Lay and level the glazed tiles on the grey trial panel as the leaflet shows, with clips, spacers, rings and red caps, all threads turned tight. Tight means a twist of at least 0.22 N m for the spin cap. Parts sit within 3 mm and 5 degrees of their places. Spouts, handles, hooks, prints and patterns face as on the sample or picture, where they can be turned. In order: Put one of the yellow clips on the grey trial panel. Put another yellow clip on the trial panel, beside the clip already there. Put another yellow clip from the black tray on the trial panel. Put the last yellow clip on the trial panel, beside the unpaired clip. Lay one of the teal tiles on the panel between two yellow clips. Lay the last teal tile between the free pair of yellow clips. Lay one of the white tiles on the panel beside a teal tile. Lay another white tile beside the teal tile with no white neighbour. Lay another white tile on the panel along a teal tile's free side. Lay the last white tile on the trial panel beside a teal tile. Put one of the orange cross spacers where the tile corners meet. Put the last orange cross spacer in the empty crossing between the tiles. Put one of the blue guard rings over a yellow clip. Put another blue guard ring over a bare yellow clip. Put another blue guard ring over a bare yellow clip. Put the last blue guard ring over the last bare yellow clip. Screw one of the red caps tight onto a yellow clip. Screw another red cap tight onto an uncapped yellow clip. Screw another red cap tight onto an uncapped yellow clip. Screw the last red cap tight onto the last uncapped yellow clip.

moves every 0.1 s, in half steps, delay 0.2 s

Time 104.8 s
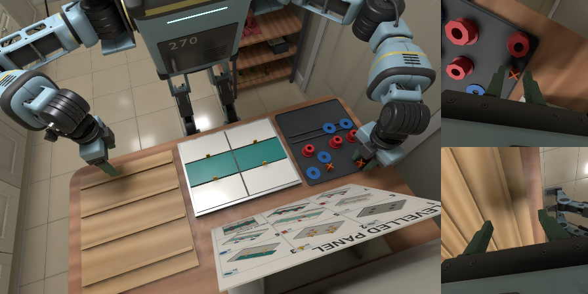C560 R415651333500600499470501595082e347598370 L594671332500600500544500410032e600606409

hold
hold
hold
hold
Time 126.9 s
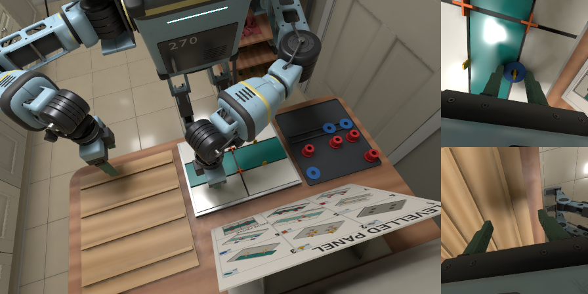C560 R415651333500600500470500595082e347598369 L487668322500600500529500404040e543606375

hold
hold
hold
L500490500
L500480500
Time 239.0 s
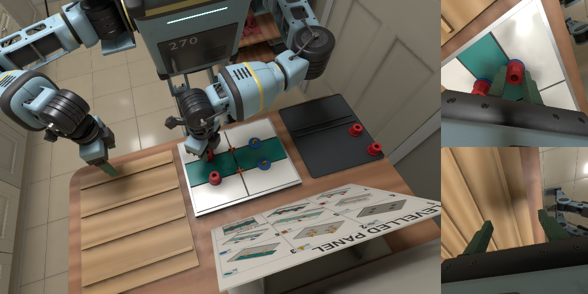C560 R415651333500600500470500595082e347598369 L482665341500600500563500578028e550605376

L500500500499614498500
L500500500500614500500e502496501
L500500500500614500500
L500500500499614498500
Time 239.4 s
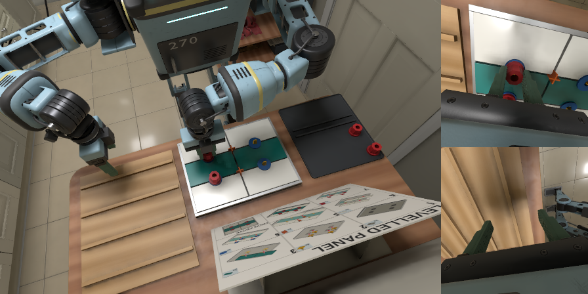C560 R415651333500600500470500595082e347598369 L482665341500600500600500505028e550604376

L500500500498614499500e499494498
L500500500498612499500
L500500500498614499500
L500500500498614499500e500496500
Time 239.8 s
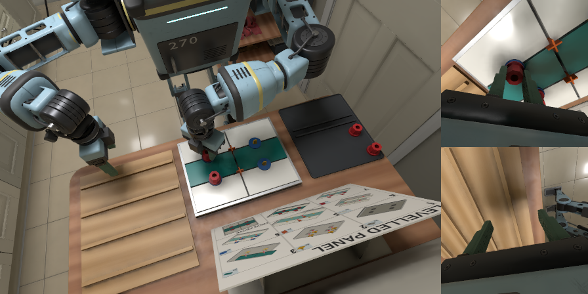C560 R415651333500600500470500595082e347598369 L482665341500600500571500429028e550603376

L500500500498614499500
L500500500498614499500
L500500500498614499500e498494499
L500500500499614498500
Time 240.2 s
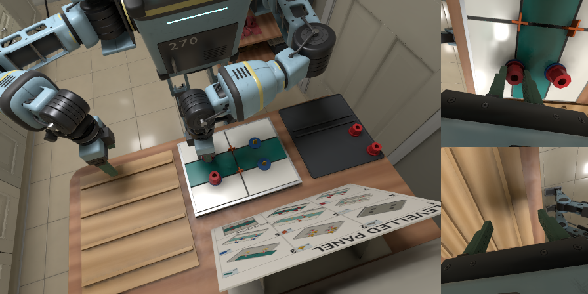C560 R415651333500600500470500595082e347598369 L482665341500600500505500400028e550603376

L498500499498618499500
L499502502498616499500e502498501
L500502500498616499500
L501502498498616499500
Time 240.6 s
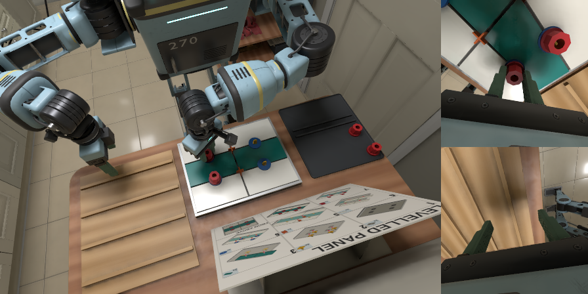C560 R415651333500600500470500595082e347598369 L482665341500600501422500437028e550602376

L501502498498616501500e502496499
L500502500498614501500
L500500500500604500500
L500500500500584500500
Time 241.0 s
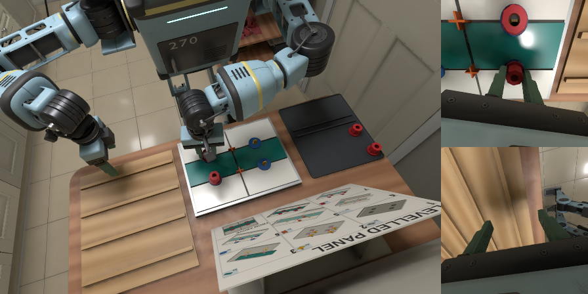C560 R415651333500600500470500595082e347598369 L482665341500600500401500515029e550601376

L500500500500550500500
hold
hold
L500500500500502500500
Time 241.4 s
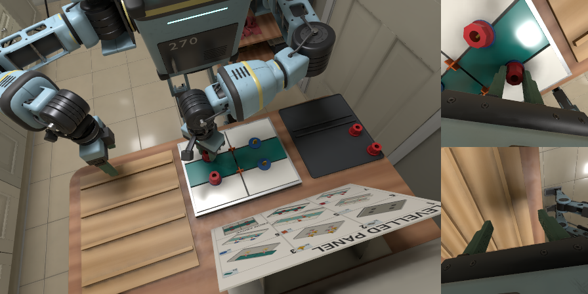C560 R415651333500600500470500595082e347598369 L482665341500600500420500560028e550602376

L500500500500504500500
L500500500500516500500
L500500500500530500500e500494500
L500500500500536500500
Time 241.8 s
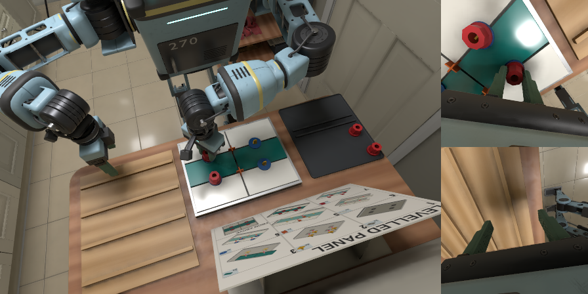C560 R415651333500600500470500595082e347598369 L482665341500600500423500564028e550602376

L500500500500534500500
L500500500500522500500
hold
hold
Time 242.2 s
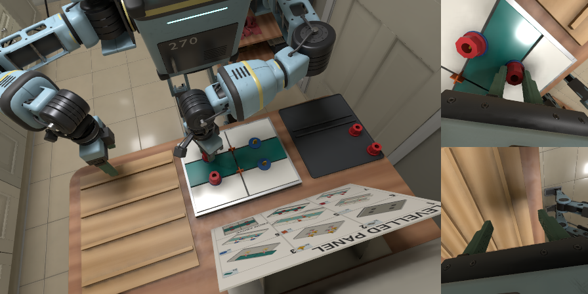C560 R415651333500600500470500595082e347598369 L482665341500600500438500578028e550601376

L500500500500504500510
L500500500500504500509
hold
hold
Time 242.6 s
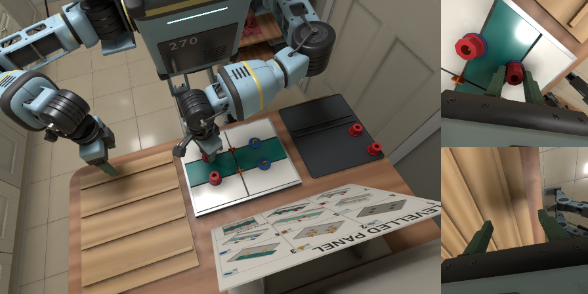C560 R415651333500600500470500595082e347598369 L482665341500600500439500579036e550601376

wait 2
L502492501
L502482501
L506466502500496500500
L513456504500490500500
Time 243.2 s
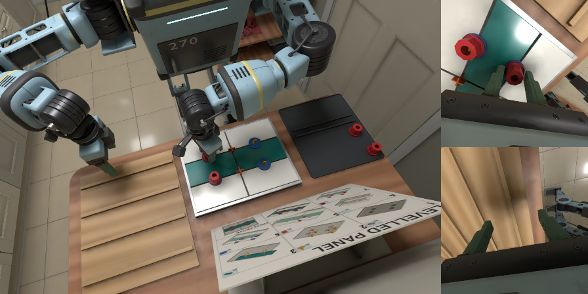C560 R415651333500600500470500595082e347598369 L482664341500600500439500580036e550601376

L538460507500472500500
L566474511500452500500e562478518
L590484513500436500500e582482528
L603492517500426500500e591490537
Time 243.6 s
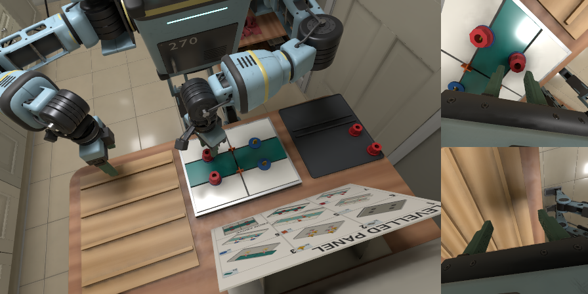C560 R415651333500600500470500595082e347598369 L486657342500600500432500573036e554597377

L608498521502422501500e595496546
L611498519502420501500e591494551
L609498519502420501500e586496556
L609500519500420500500e582500561
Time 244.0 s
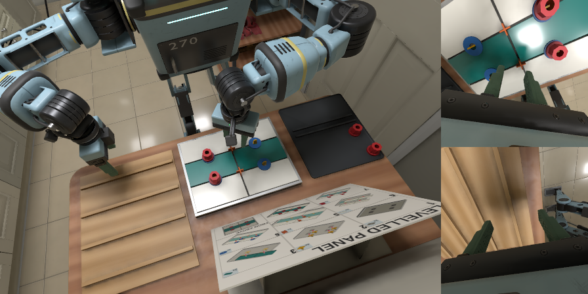C560 R415651333500600500470500595082e347598369 L507655345500600499404500529036e573595385

L609496519500420500500e577496566
L609500519502420501500e570498568
L609504519502422501500e562502568
L609510519500422500500e557506570
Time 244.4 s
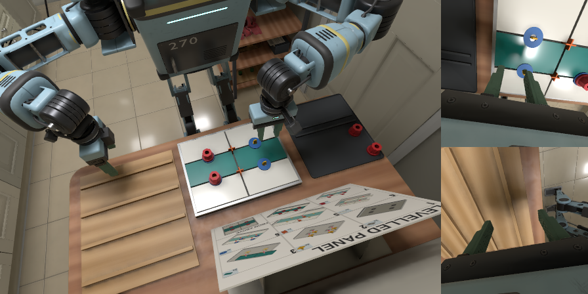C560 R415651333500600500470500595082e347598369 L533654350500600499407499463036e595594401

L609516519500422500500e550508571
L607516518502422501500e541508566
L607518518502422501500e536510564
L607518518500422500500e532508563
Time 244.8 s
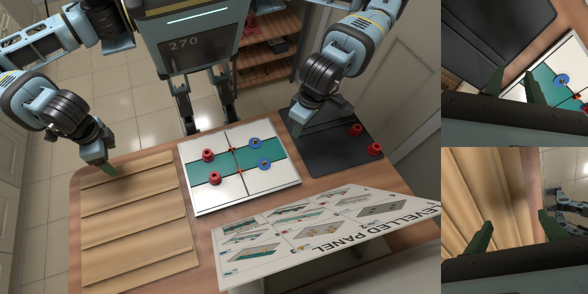C560 R415651333500600500470500595082e347598369 L557657354500600499443499418036e606596417

L608518516500422500500e528508562
L607518518500422500500e522508554
L605516518500424500500
L595516517500430500500
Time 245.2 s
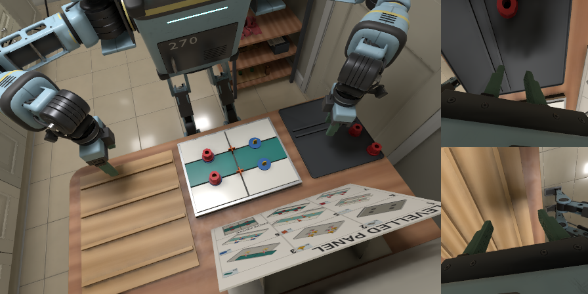C560 R415651333500600500470500595082e347598369 L580661358500600500498500400036e612597430

L571510512500450500500
L546508507500468500500
L520504502500484500500
hold
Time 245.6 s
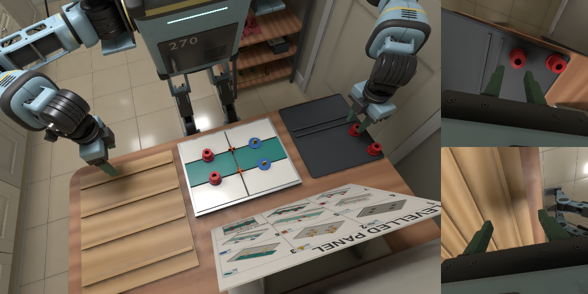C560 R415651333500600500470500595082e347598369 L598663362500600500541500409036e614599437

hold
hold
hold
hold
L498500499
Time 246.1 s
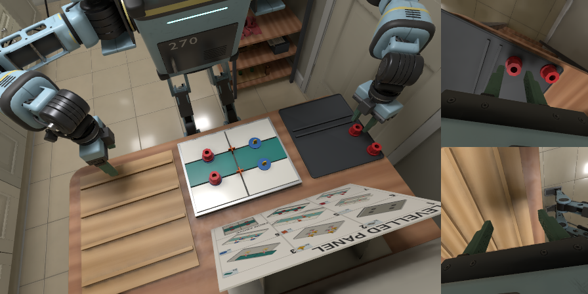C560 R415651333500600500470500595082e347598369 L599664362500600500546500411036e614599437

hold
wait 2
L500506500500498500500
L502514501
L502528501500498500500
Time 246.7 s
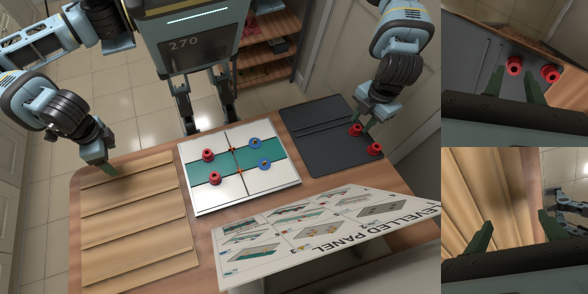C560 R415651333500600500470500595082e347598369 L599664362500600499546500411036e614599437

L500536500502498501500
L500528500
L500516500
hold
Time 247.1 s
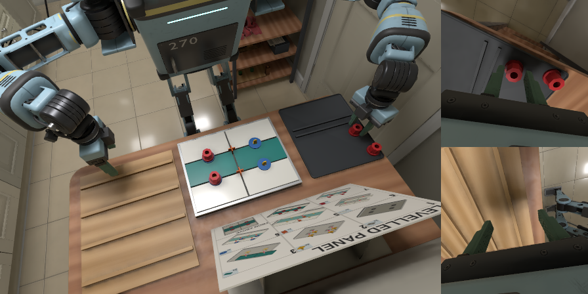C560 R415651333500600500470500595082e347598369 L599670362500600500547501412036e614601436

hold
L500500500498500499464
hold
hold
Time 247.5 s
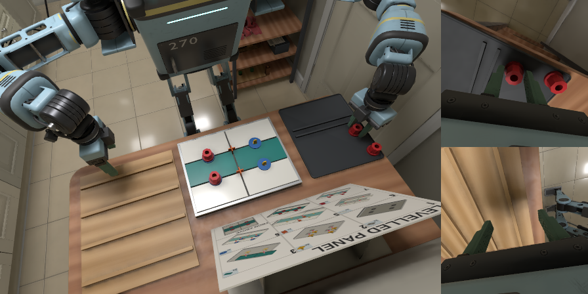C560 R415651333500600500470500595082e347598369 L599671362500600500547500412033e614602436

hold
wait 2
L500490500
L500476500500498500500
L496460499500494500500e499480496
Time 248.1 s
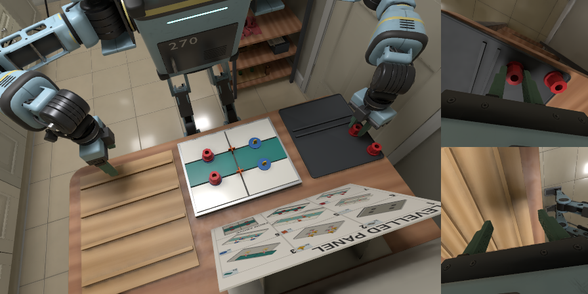C560 R415651333500600500470500595082e347598369 L599671362500600500547500412028e614602437

L487450496502486501500
L464454488502462501500
L443468480500438500500
L429482473500420500500
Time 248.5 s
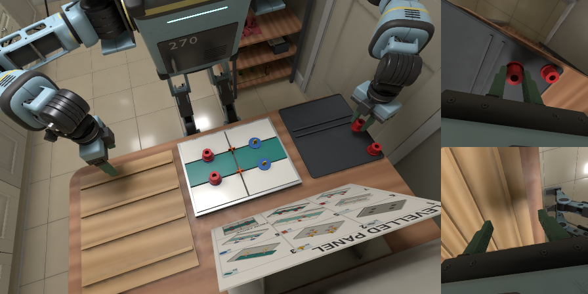C560 R415651333500600500470500595082e347598369 L597662361500600500555500416028e614598436

L421490469501410502500e483492451
L420494469501406502500e479490444
L420492469499406502500e476492445
L417492470500406500500e472496444
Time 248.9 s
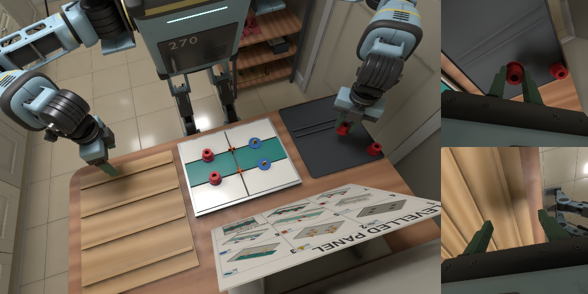C560 R415651333500600500470500595082e347598369 L580658354500600500595500470028e610596425

L417492470499404502500e469496443
L417498470501404502500e467500443
L418500468499402502500e459498438
L416500467500400500500e455498439
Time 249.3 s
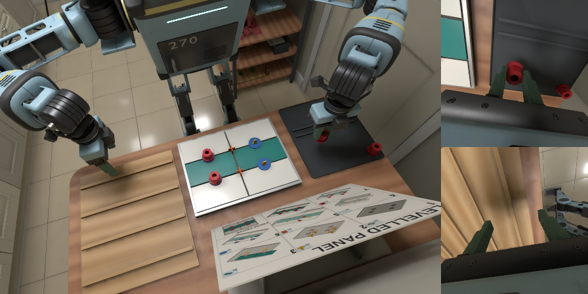C560 R415651333500600500470500595082e347598369 L562657348500600500592500538028e603595412

L414500467499400502500e451496440
L413504469499402502500
L411502468499398502500
L413504469499400502500
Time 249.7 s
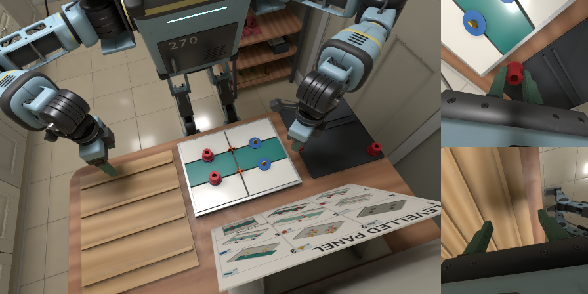C560 R415651333500600500470500595082e347598369 L544657341500600500543500590028e593595399

L421506471500408500500e441500452
L434508475500422500500e447498460
L459508484499450502500
L479508492499476502500
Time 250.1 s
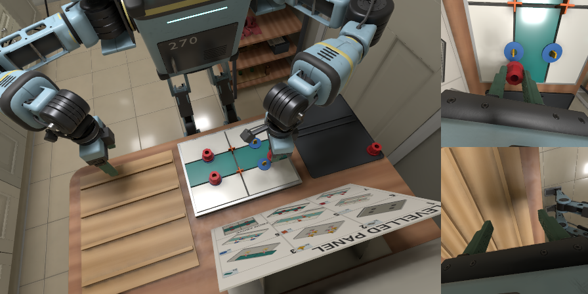C560 R415651333500600500470500595082e347598369 L527659334501600500478500598028e580595389

L495504496500490500500
hold
L500500500500500500500
hold
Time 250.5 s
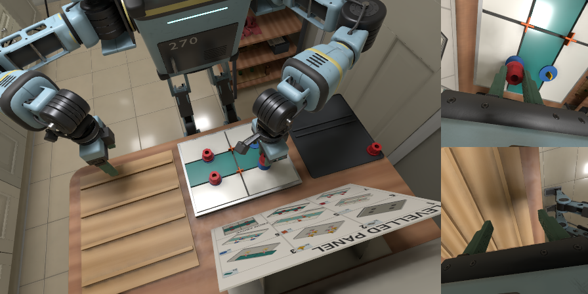C560 R415651333500600500470500595082e347598369 L524660333500600500467500594028e578596387

hold
L500504500
L500506500
L500510500
L500512500
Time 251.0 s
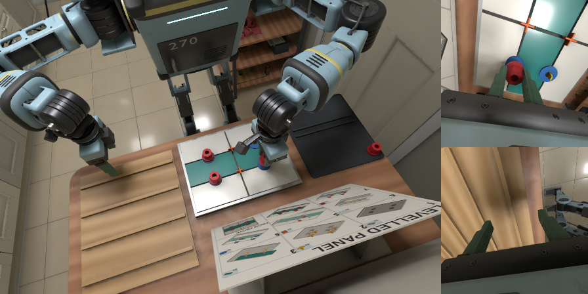C560 R415651333500600500470500595082e347598369 L524660333500600500467500594028e578597387

L500510500
L500504500
L500504500
hold
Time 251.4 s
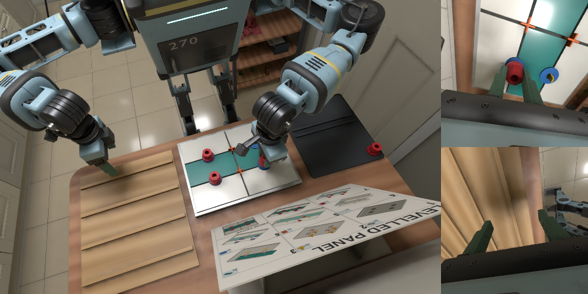C560 R415651333500600500470500595082e347598369 L524662333500600500467500594028e578597387

hold
L500504500500534500500
L500504500498568499500
L500504500498594499500e500500500
L500504500498608499500
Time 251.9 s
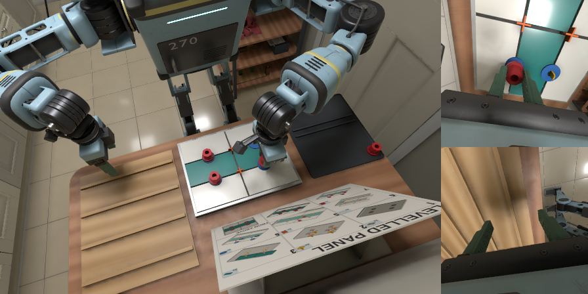C560 R415651333500600500470500595082e347598369 L524662333500600500490500599028e578598387

L500504500500616500500
L500504500500616500500e502502501
L500504500500616500500
L500504500498616499500e500500500
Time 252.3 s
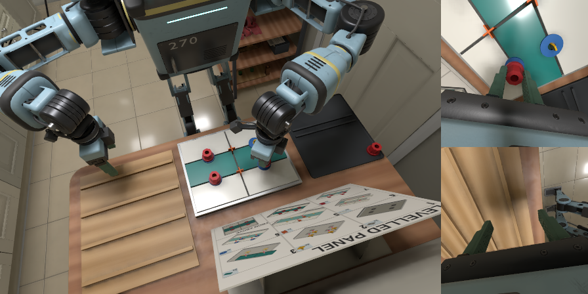C560 R415651333500600500470500595082e347598369 L524662333500600500565500576028e578598387

L500504500498616499500
L500504500500616500500
L499504498500616500500e500500500
L499504498500616500500
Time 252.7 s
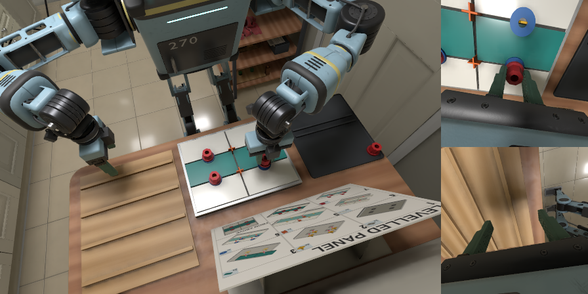C560 R415651333500600500470500595082e347598369 L524662333500600500600500501028e578599388

L498504499498616499500
L498504499498616499500e500500500
L498504499500616500500
L498504499500616500500
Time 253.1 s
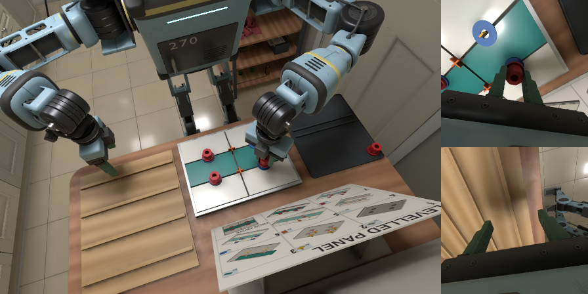C560 R415651333500600500470500595082e347598369 L524662333500600500567500426028e578598387

L498504499498616499500e502502501
L498504499500616500500
L498502499500616500500
L498504499500618500500e501500502
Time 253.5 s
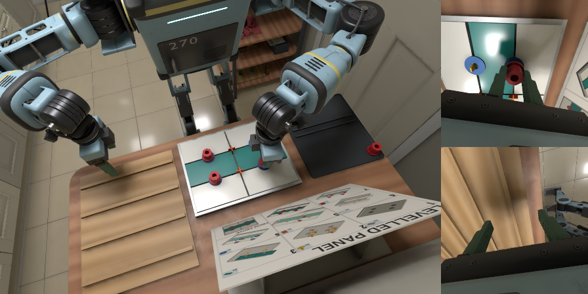C560 R415651333500600500470500595082e347598369 L524662333501600500499500400028e578598387

L498504499498616501500
L500502500498614499500
L500502500500614500500e502500501
L500504500500614500500
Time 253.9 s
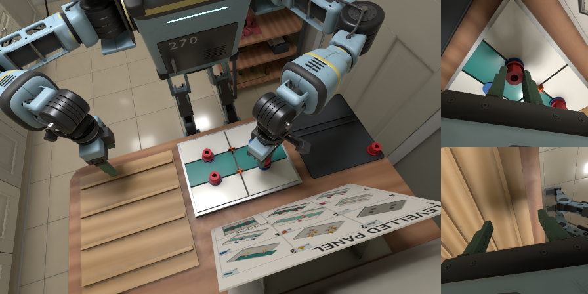C560 R415651333500600500470500595082e347598369 L524662333500600500417500444028e578599387

L500502500498616499500
L500502500498612499500e500498500
L500502500500600500500
L500502500500582500500
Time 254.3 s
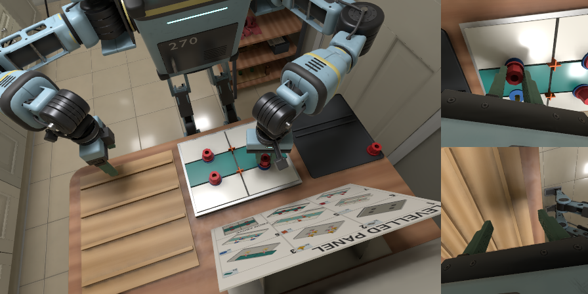C560 R415651333500600500470500595082e347598369 L524662333500600500403500524028e578599387

L500502500498550499500
hold
L500502500
L500502500500500500500
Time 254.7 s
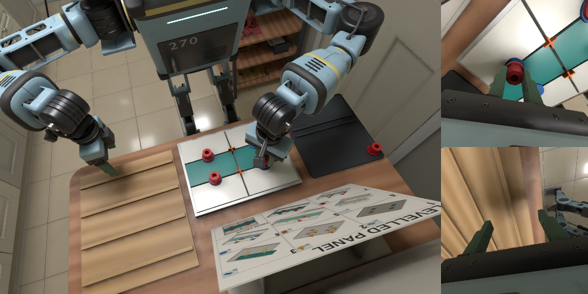C560 R415651333500600500470500595082e347598369 L524663333500600500420500560028e578599387

hold
L500502500500500500510
L500502500500500500507
hold
hold
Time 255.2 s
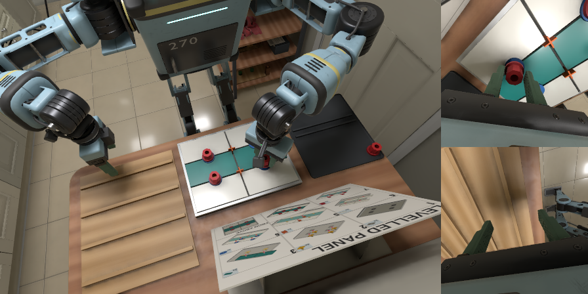C560 R415651333500600500470500595082e347598369 L524663333500600500420500560034e578599387

L500500500499494502500
L500500500499466502500
L500500500500432500500e500494500
L500500500500404500500
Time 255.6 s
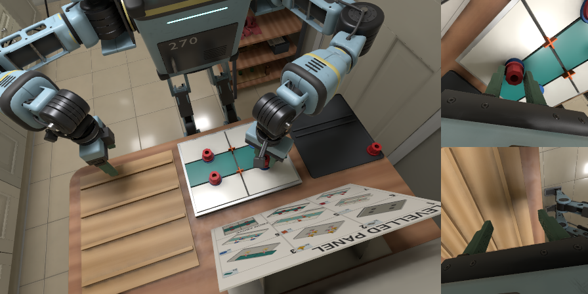C560 R415651333500600500470500595082e347598369 L524663333500600500414500551035e579600388

L500498500502388501500
L500500500501382502500e500498500
L500500500502380501500
L500500500500380500500
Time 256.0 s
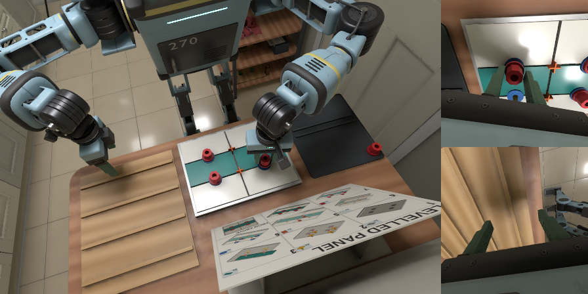C560 R415651333500600500470500595082e347598369 L524663333500600500403500476035e578599388

L500500500500380500500e500498500
L500500500502380501500
L500500500501380502500
L500500500499380502500e500498500
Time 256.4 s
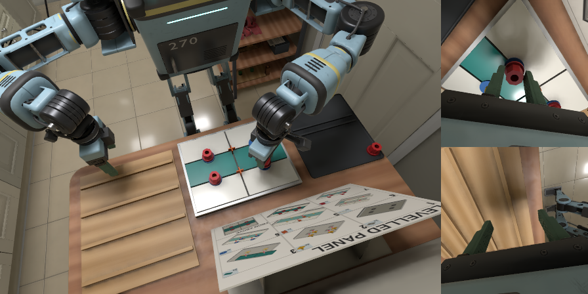C560 R415651333500600500470500595082e347598369 L524663333500600500457500410035e578599387

L500500500500380500500
L500500500502380501500
L500502500501380502500e500498500
L500500500500380500500
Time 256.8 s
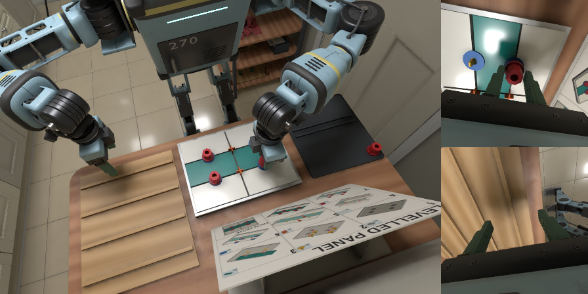C560 R415651333500600500470500595082e347598369 L524663333500600500543500410035e578599387

L500498500500380500500
L499500502501380502500e502500501
L500500500501380502500
L500500500502380501500
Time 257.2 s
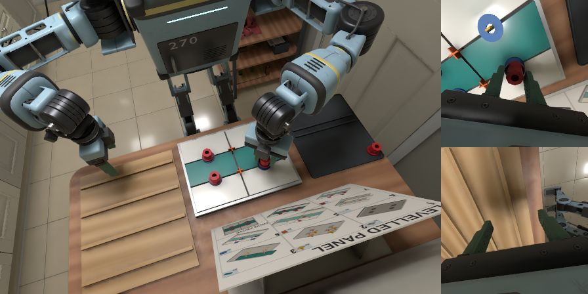C560 R415651333500600500470500595082e347598369 L524663333500600500597500476035e578599388

L500500500500380500500e500496500
L500500500500380500500
L500498500499380502500
L500500500499380502500e500498500
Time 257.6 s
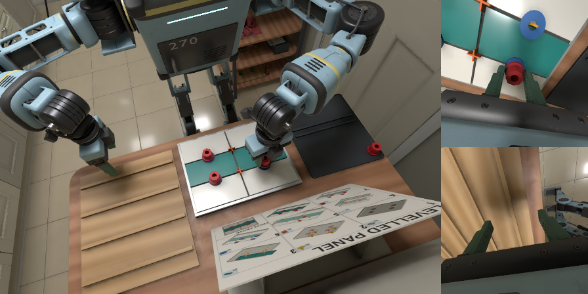C560 R415651333500600500470500595082e347598369 L524663333501600500580500560035e578598387

L500500500501382502500
L500500500501394502500
L500500500500414500500e500498500
L500500500500450500500
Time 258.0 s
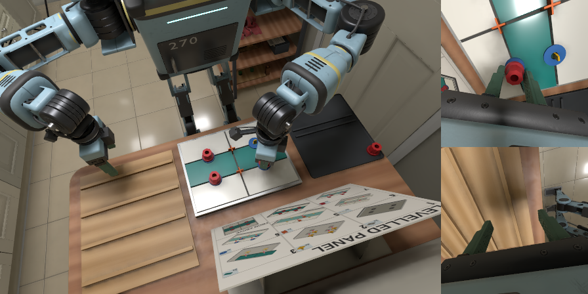C560 R415651333500600500470500595082e347598369 L524663333500600500508500600035e578599388

L498500499500482500500
L500500500
hold
hold
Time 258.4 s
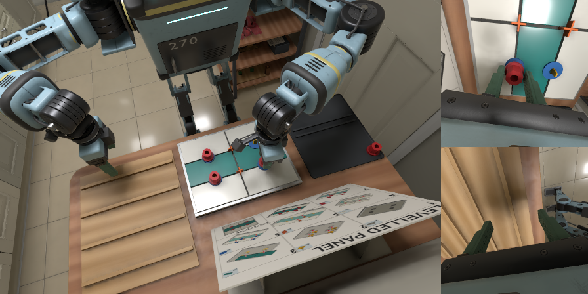C560 R415651333500600500470500595082e347598369 L524663333500600500485500599035e578598387

hold
L500500500500500500465
hold
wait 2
L500500500500518500500
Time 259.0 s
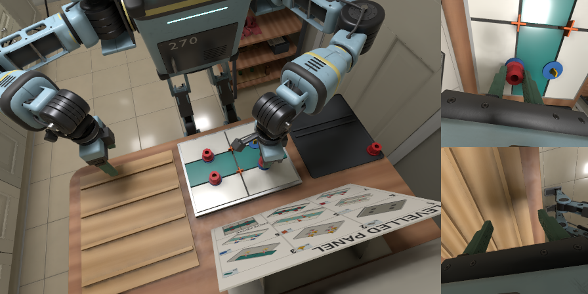C560 R415651333500600500470500595082e347598369 L524663333500600500485500599028e578598387

L500500500500552500500
L500500500500584500500e500498500
L500500500498606499500
L500500500498616499500
